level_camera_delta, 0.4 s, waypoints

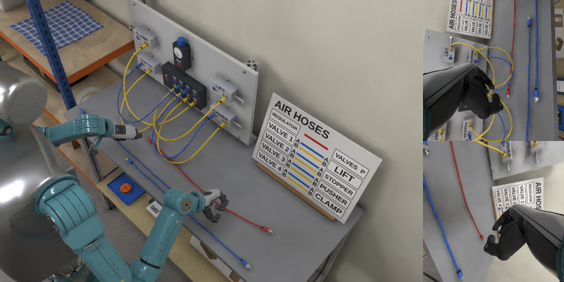R 35 1207 686, 49 84 -23, 45 -1 89, 6, tips 17 32 106, 18 62 108, 6 43 74. L -314 1199 1007, -8 87 48, -99 -1 -14, 5, tips 18 -33 106, 18 -62 108, 6 -44 74. Base. Camera 1337, 0 77 64, 100 0 0

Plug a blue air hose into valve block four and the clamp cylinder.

R562559427508526503501t500500500i500500500m500500500 L500566502502443493501t500500500i500500500m500500500 B500500500
